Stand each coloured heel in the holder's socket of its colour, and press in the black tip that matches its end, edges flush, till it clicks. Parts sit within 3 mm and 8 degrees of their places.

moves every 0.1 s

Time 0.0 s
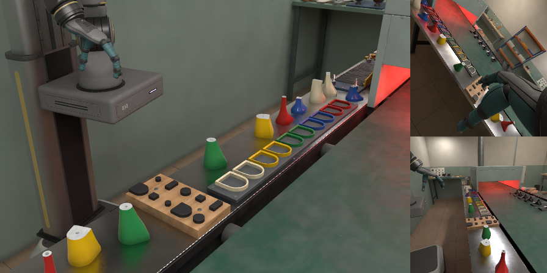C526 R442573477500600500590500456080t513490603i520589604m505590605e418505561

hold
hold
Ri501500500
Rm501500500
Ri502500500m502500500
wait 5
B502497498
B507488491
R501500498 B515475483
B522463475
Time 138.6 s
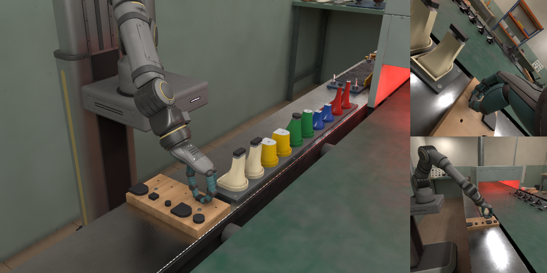C526 R499623427500600501578501437011t512527604i520551606m505552605e455529500

R508456509
R517448519
R529449531499501500500
R538457543
R545467551500501500500
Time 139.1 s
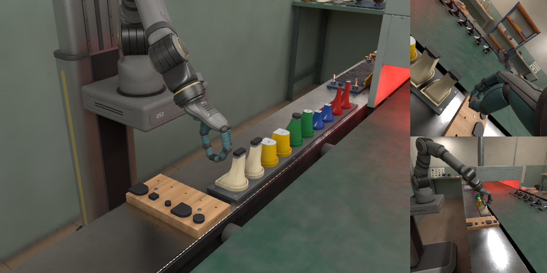C526 R506604435500600500577500437011t512527604i520550606m505552605e459516514

R548476554
R550483556501501500500
R550488557
R551491558500501500500
R551494557
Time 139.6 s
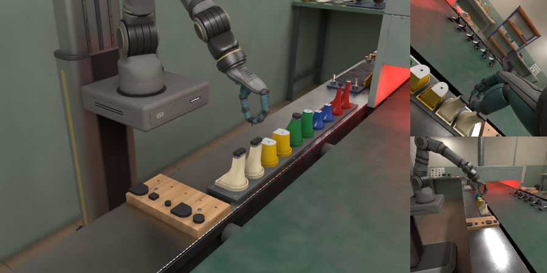C526 R529594463499600500577500436011t512527604i520550606m505552605e465509531

R552496557
R552498558501501499500
R552500558
R552501559
R552502558500501500500
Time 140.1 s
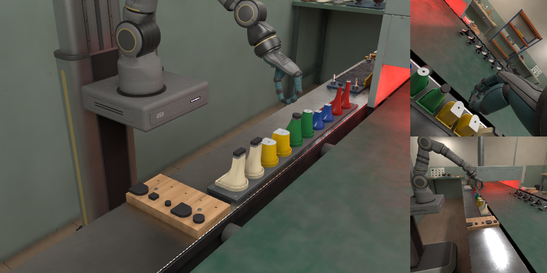C526 R552594489500600500576500435011t512527604i520550606m505552605e472509540

R552503558
R551505558500502499500
R551507558
R551510558
R549514556500501499500
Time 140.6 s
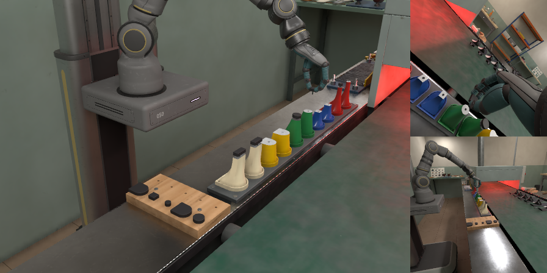C526 R575596516500600499575500433011t512527604i520550606m505552605e486514548

R545520551
R538525543
R527527530
R515526517
R506518507
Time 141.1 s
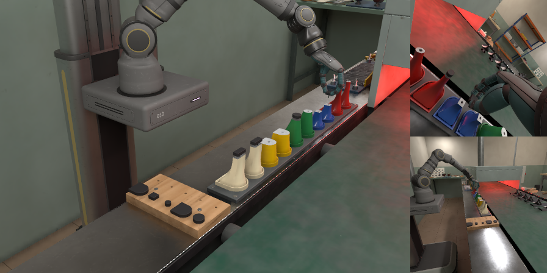C526 R591607534500600499574499433011t512527604i520550606m505552605e500524555

R502508502500501500500
hold
hold
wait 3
R499499498
hold
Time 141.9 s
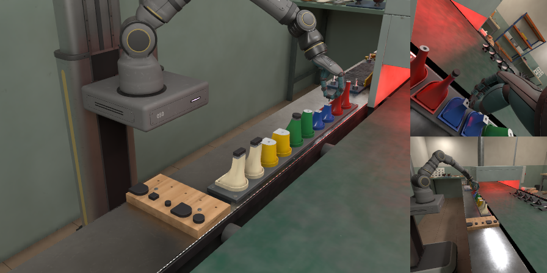C526 R592609535500600499574499432011t512527604i520550606m505552605e501526556

hold
hold
R498503499
R498506499
R498508499501500500500
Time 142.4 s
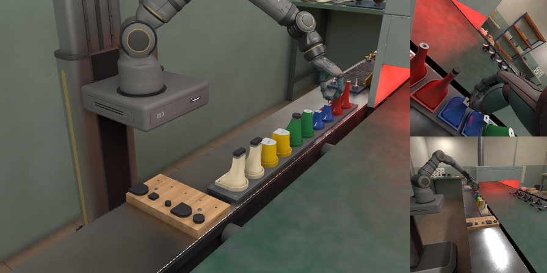C526 R591611534500600499573499432011t512527604i520550606m505552605e501526556

R499508500t504516494
R499508500
R500508499
R500508499
R499508499
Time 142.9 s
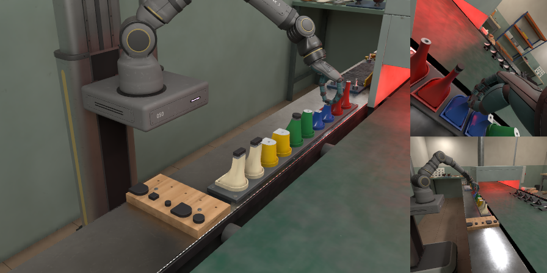C526 R591613534501600500574499432011t513527604i521550606m505551604e502527556

R499507499
hold
hold
hold
R499502499t501508498i499495498m500497499
R499500499t500500501i500499500m500499500
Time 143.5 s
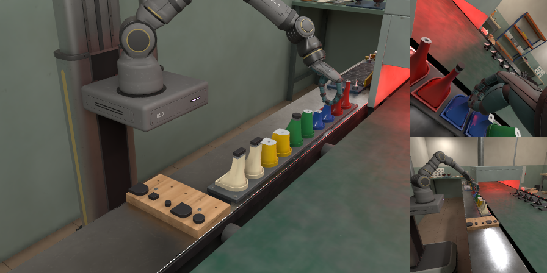C526 R591614534501600500574499432011t513527604i521551606m505551604e502527556

R499499499t500499500i500501500m500501500
Rt500499500i500502500m500502500
Rt500499499i500502500m500503500
R500498500t500498500i500503500m500503500
R500486499500501500500t500497500i500503500m500503500
R498472497i500504500m500501500
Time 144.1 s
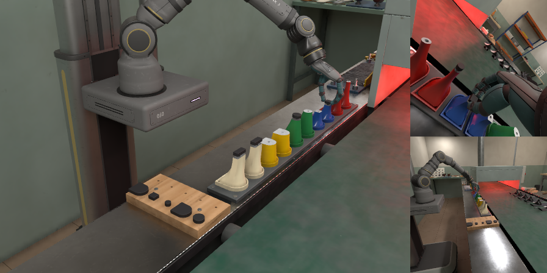C526 R591612534500600500573500432019t513524604i521555606m506555604e502527556

R490458487500503500500t500494500i500507500m500506501
R481454475500505500500i499506500
R469464459500508500500
R460479448500509500500t500498500m500502500
R455492440500510500500
